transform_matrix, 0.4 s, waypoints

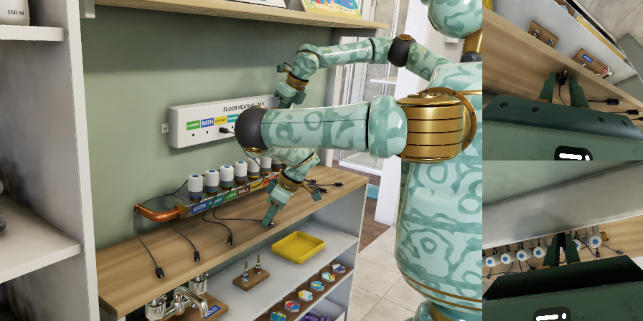R 644 -152 264, 41 0 -91, 0 -100 0, 13. L 501 69 18, 36 14 -92, -36 93 0, 27. Base. Camera -117 923 515, 62 -73 -30, -75 -66 5
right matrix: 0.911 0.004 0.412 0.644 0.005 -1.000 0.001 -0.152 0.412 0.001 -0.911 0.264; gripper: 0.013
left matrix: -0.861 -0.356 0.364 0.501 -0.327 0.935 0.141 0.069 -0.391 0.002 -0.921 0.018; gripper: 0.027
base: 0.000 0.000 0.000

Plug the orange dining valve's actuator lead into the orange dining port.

right matrix: 0.900 0.005 0.435 0.655 0.005 -1.000 0.001 -0.152 0.435 0.001 -0.900 0.264; gripper: 0.006
left matrix: -0.861 -0.356 0.364 0.503 -0.326 0.935 0.141 0.069 -0.391 0.002 -0.921 0.016; gripper: 0.019
